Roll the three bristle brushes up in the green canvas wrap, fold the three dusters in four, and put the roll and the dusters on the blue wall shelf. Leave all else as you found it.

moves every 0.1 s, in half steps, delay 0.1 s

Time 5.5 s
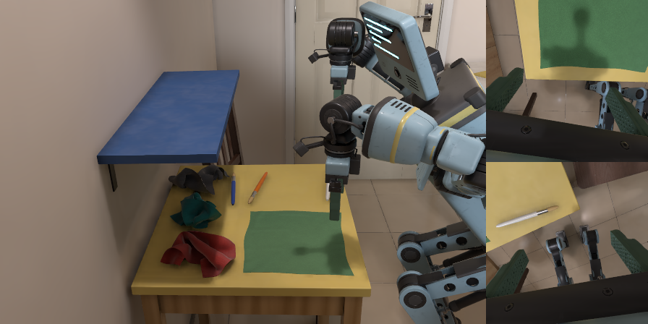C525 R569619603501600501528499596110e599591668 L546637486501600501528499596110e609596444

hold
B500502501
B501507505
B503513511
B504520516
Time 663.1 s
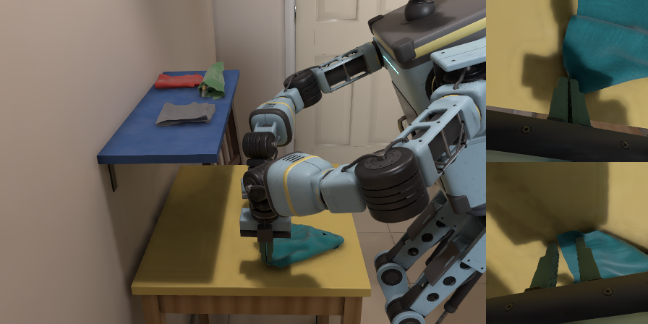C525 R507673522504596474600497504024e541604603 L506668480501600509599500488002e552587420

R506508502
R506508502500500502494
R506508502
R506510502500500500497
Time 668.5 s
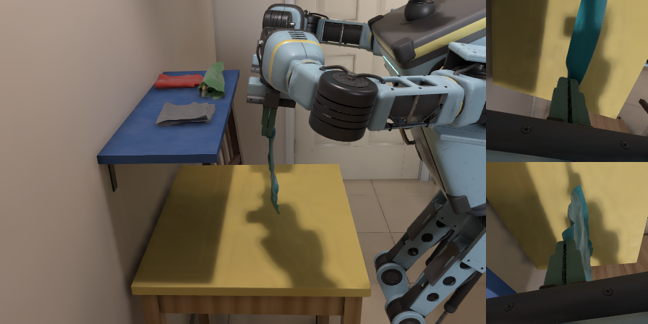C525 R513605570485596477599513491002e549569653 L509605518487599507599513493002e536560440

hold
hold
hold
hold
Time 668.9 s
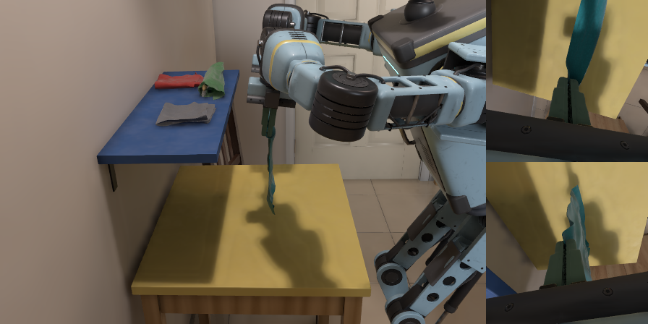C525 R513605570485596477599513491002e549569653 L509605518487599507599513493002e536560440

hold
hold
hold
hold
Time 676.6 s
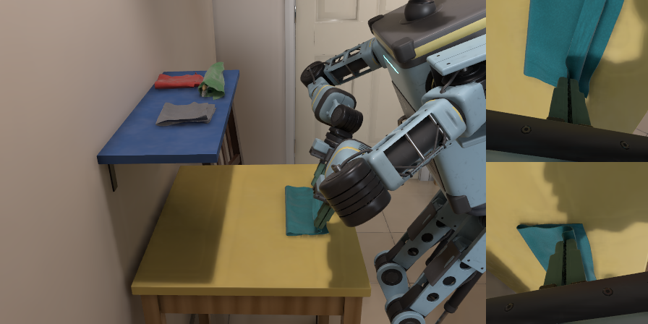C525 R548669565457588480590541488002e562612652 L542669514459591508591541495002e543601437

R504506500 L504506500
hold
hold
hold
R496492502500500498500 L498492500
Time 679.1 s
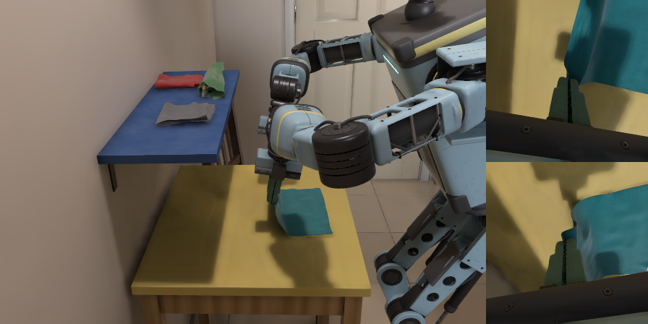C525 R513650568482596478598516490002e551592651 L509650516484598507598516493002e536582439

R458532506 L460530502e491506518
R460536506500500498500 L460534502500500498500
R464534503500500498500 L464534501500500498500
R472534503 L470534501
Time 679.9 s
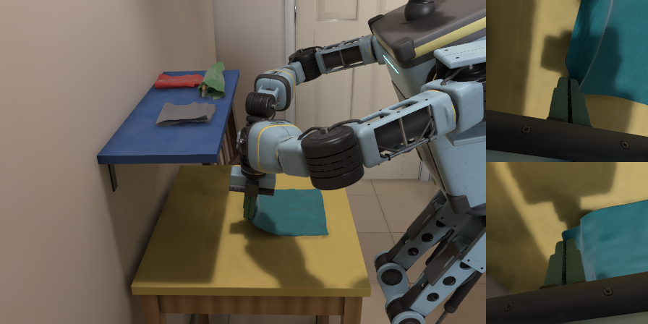C525 R499661569485596477599514491002e549597646 L496661517487599506599514493002e534586445

hold
hold
hold
R502494498 L502494498
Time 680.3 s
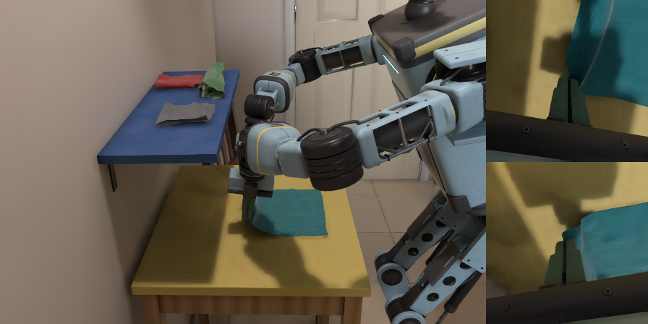C525 R499662569484596477599514491002e549597645 L495662517486599506599514493002e534587446

R506486498 L506486496
R512478496 L512478494
R518474493 L518476493
R522476495 L522474495
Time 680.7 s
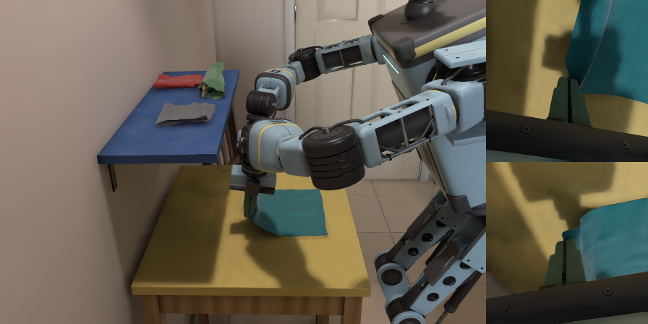C525 R501658568484596477599514491002e549596646 L497658516486599506599514493002e534585444

R526476497e500484512 L526476495
R532478499500500502500 L532480497
R536482499 L536482497500500502500e505484486
R538486496502500502500 L538486496
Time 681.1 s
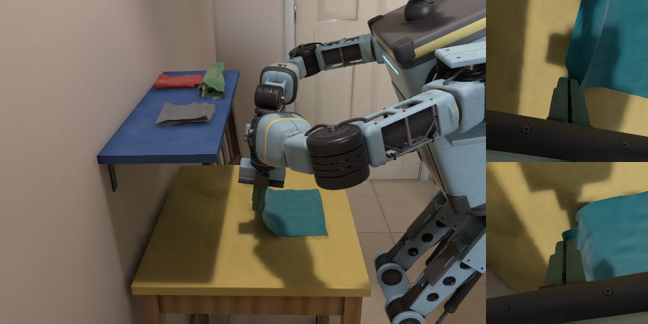C525 R507654567483596477598515491002e549594648 L503654516486599506599514493002e535584441

R538492496502502502500 L538492496500500502500
R538496496500502502500 L538496496500500504500
R538498498500500504500 L540498498
R540498498500500504500 L540500498498500504500
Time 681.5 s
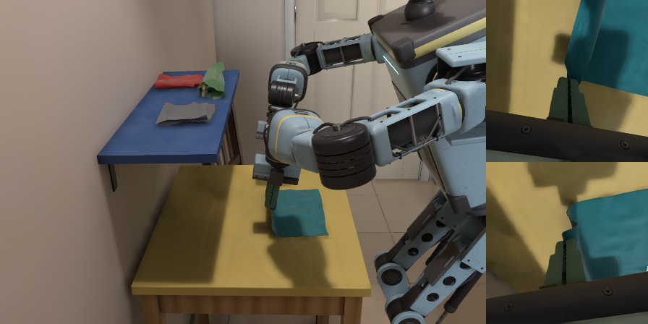C525 R516652567481596478598517490002e552593651 L512652515483598507598518493002e537582437

R540500498500500504500 L540500496
R540502496500500504500 L540502496500500504500
R538506496500500504500 L538506496500500504500
R538510496502502504500 L538510496500500506500
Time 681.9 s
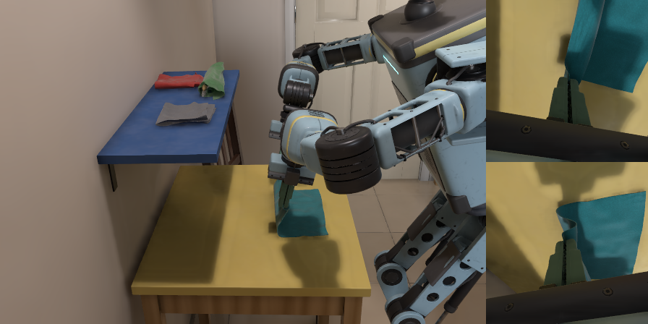C525 R524653566478595478597521490002e553595653 L521653514480598507598521493002e539584435

R536512499502502506500 L536512497500500506500
R536514497500500506500 L536514497500500506500
R534514499500500506500e506510502 L534514499500500504500
R534518499e504512500 L534516499500500504500
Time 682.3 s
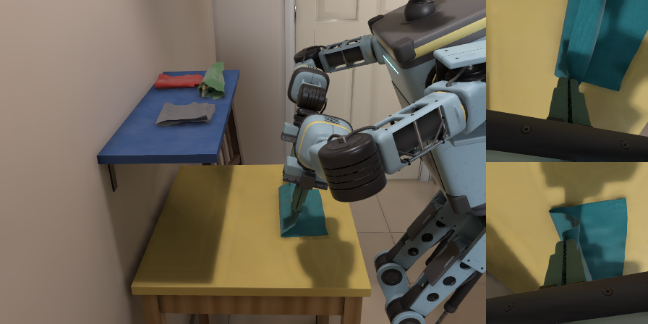C525 R532656565473594478596525490002e555598654 L528656514476597507597525493002e540587434

R534520497500500504500e506516498 L534520497500500506500e502514500
R532522497500502506500 L532522497500500506500
R530522497500502506500 L530524499500500506500
R530526499500500504500 L530526499500500504500
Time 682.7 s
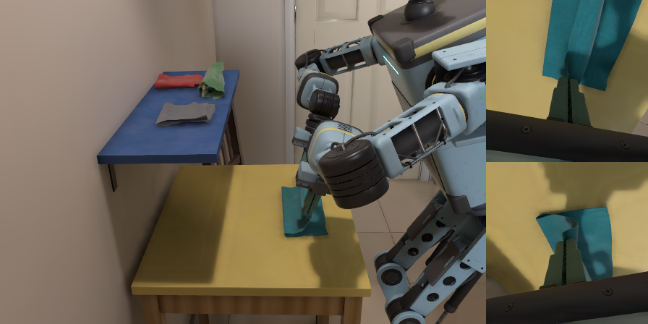C525 R539660565470593479595528489002e556602653 L535660513472596507595529493002e541591434

R528526499500500506500 L528526497500500504500
R528528499 L528528497500500504500
R526528497502500504500 L526530497500500506500
R520528499502500504500 L522528497
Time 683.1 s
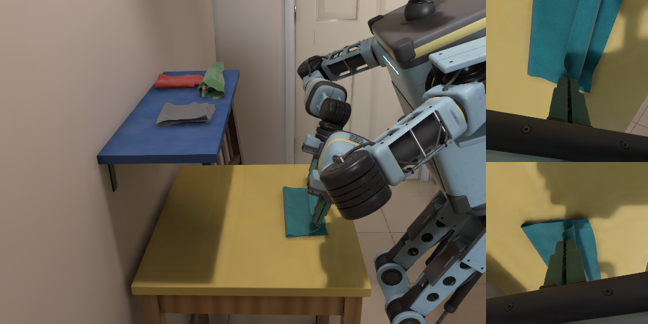C525 R544665564467592479594531489002e558606653 L540665513469595508595532494002e542595435

R516524499500502504500 L518524497500500502500
R512518500 L510516500500500502500
R508512500500500502500 L506512500
L504506500
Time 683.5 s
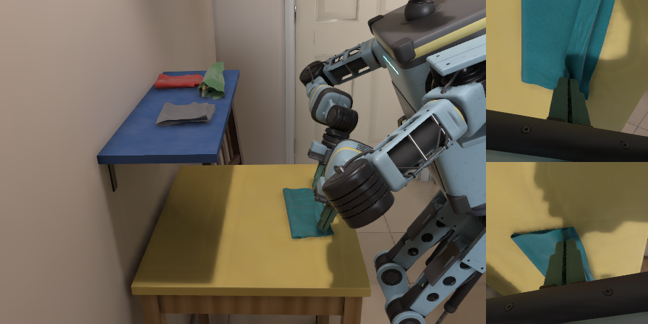C525 R548670564465591479594534489002e560611652 L544670513467594508594534494002e543600435

hold
hold
hold
R504502500502498496500 L502500500500498496500
R508502498502496490500 L506502500500498492500
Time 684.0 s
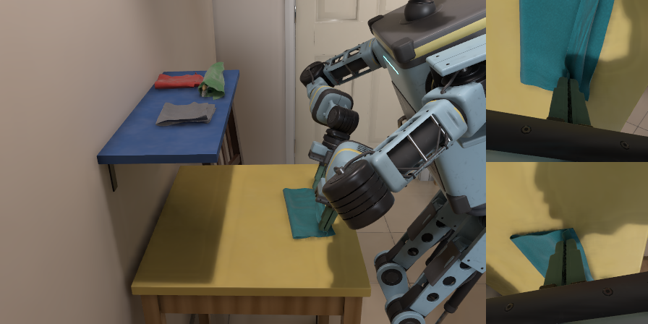C525 R548670564465591479593534489002e561611652 L544670513467594508594534494002e544600435

R508500498502496488500 L510502500500496488500
R508500498502496488500 L510502502500496488500
R508500498502496490500 L510502502500498488500
R510500498502496490510 L510502500500498488510e496490500
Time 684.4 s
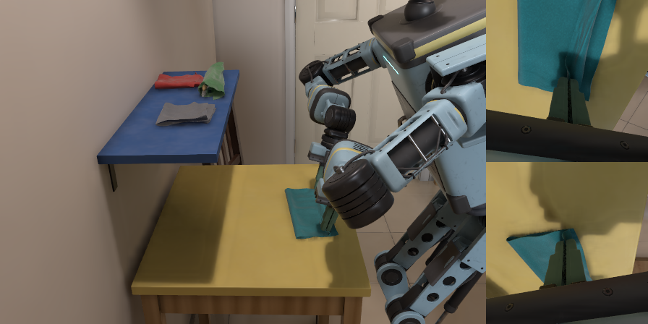C525 R550670564473594480596525492002e559610651 L546671513475597507597526496002e543600436

R510502498502498488508 L510502500500498488508
R510502498502498488509 L510502500500500488506
R510502500504498488500 L512502500500500488500
R512502500504500488508e488492492 L514500499500500488512
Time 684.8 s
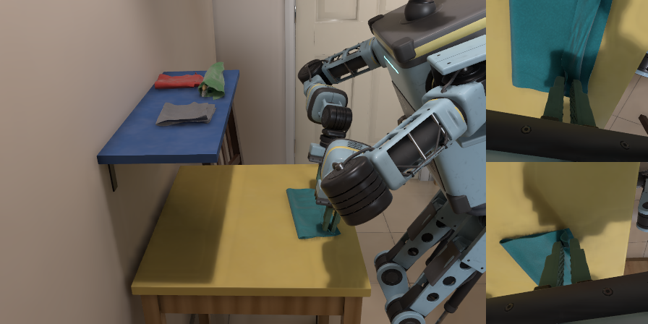C525 R552671563481596480598518494014e558609651 L548671513482598506598518496010e543598436

R514500499504500488500 L516500499500500488500
R514500499504500490500 L516500497500500490500
R510500498504500494500 L510500498500500494500
hold
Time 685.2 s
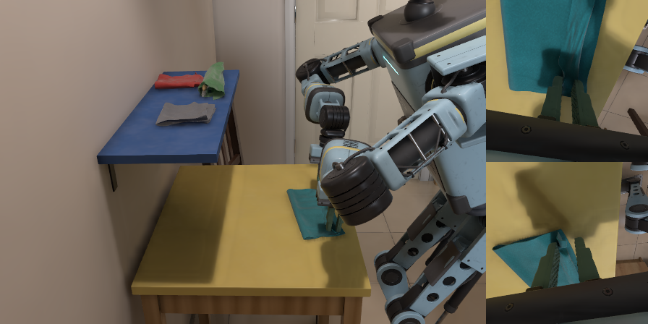C525 R555671563489598483599510495022e556608649 L552671512491599506600509496022e543598435

R500500500
hold
hold
hold
R500490502502496496503 L500490500500498496503
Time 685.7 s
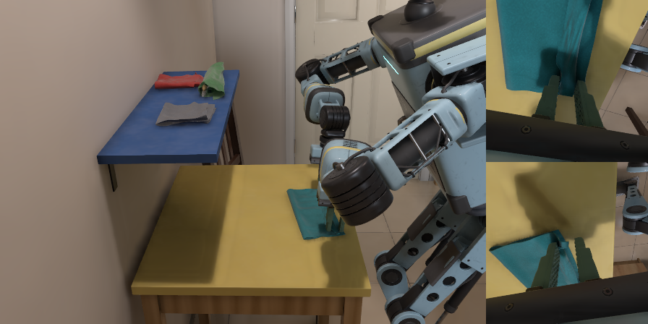C525 R555671563490598484599509495022e556608648 L552671512492599506600509496022e543598435

R498478502502494492507 L498478500500496492507
R496468504504490490500 L496468498500490488500
R494464506506484490500 L494464496499484486500
R488464508506478494500 L486468495500476492500
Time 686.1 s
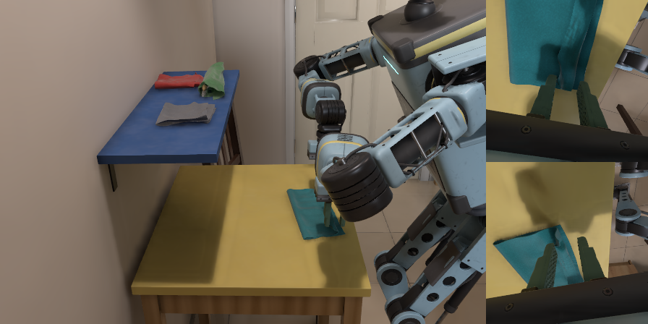C525 R554665564498599486600503503029e553603648 L551665512499600505600501504029e542594434

R482464513506474500503 L482472495500468496503
R477468519506472502500 L476476493498464498500e500482494
R475472523504472502500 L472480491498464498500
R473480523504474502500 L474488493500468498500
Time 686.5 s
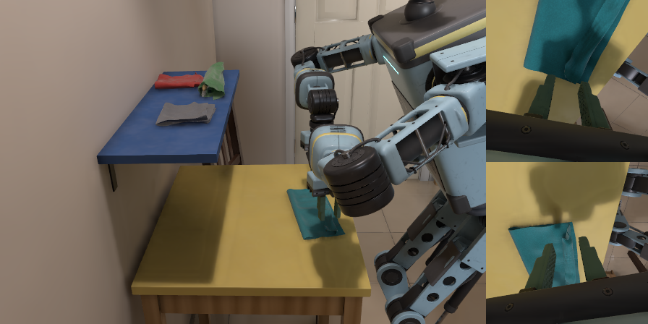C525 R549658568500599489597503523032e552596650 L546660510500600504596499528032e543591432

R475488521504478502500 L476494493500474500500
R481494517502486502500 L480496495498482500500
R486498513502490502503 L486498497498488500503
L494500498500494500500
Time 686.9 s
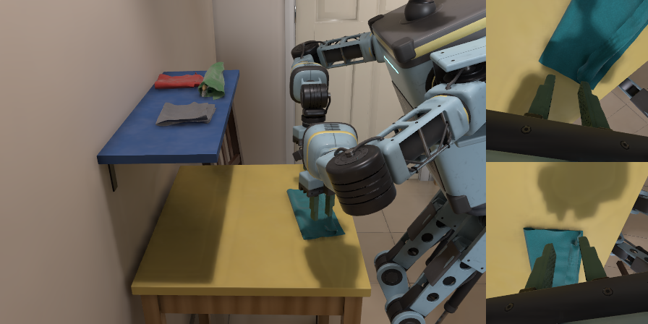C525 R545656572500600491594503535035e552592653 L542659509500600503591499542035e543590431

L498500498
hold
hold
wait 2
R492502492498504498496 L498502504502504500496
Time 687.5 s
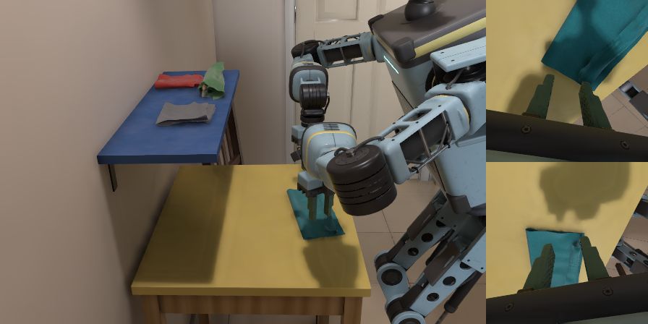C525 R545656572500600492594503535035e552592652 L541659509500600503590498543035e543590431

R483506487496508498493 L494502510502510500493
R477512479494514496500 L489506514504518500493
R471516473492518494493 L487510517506524500493
R471522469492520492500 L487518517506528500493
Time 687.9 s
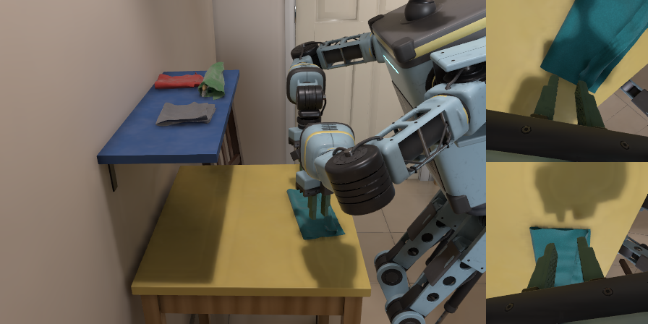C525 R542657569501599489596503529028e551594651 L540659511500600505593498536024e543591432

R473528467492522492493 L489522516506530500493
R477534469492520494500 L489528514508526500493
R481536473494516494495 L492532512506520500495
R487536478496512496500 L494534508506516502500
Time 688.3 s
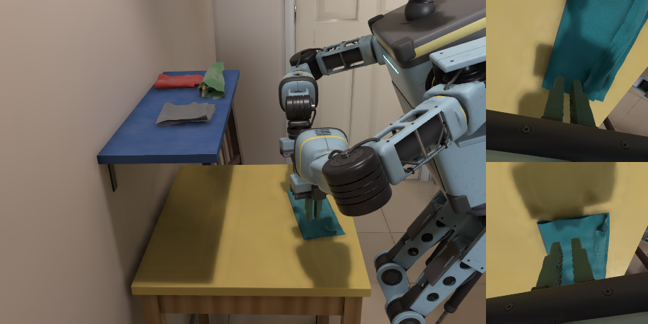C525 R536663562504598483599499515014e550599646 L538664514502599510599496516010e542593433

R491534482498508498500 L496532506504512502500e500508502
R496528488498506498500 L498526502504506500500
R498518492 L498516502502504500500
R498510496500502500500 L500510500
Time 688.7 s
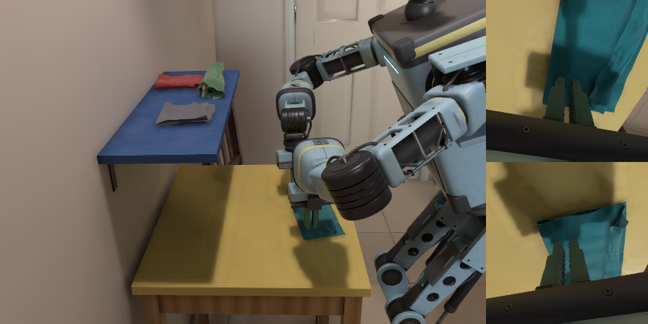C525 R534671558505598481600496507008e550604642 L537671516503599514600496507008e543595434

Re496496498
hold
hold
hold
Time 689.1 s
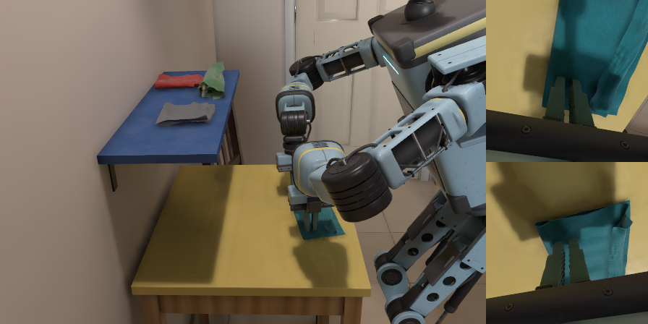C525 R534672558505598481600496507008e550604642 L537672516503599513600496506008e542596434

R500504500 L500504500
R502508498 L500508500
R502508498 L502508500
R500506500500500500508 L502506500500500500508
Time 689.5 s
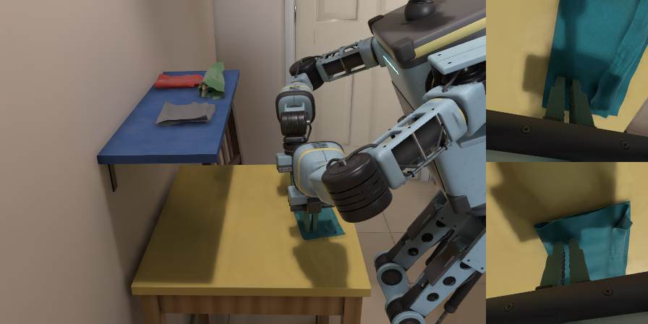C525 R534673558505598481600496507008e550604641 L537672516503599513600496506008e543596435

R504506500 L506504500
R510508500500500500518 L510504502500500500516
R512506502 L510504502
R512506504500500498510 L512504500500500500510
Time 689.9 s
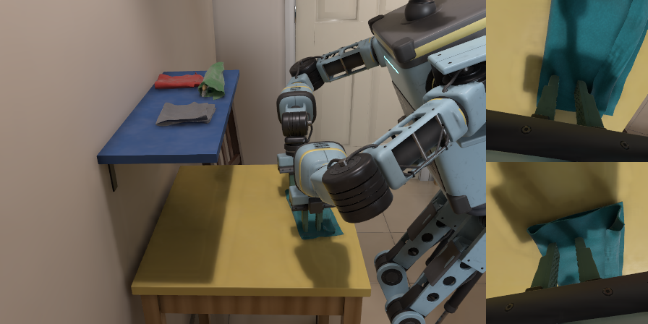C525 R535673558504598481600497507026e550604642 L538672516503599513600497506026e543596435

R514504501 L514502499
R514504501500500498510 L512502500500500498510
R514504501 L512502502
R512506502500500500510 L512504502500500500510
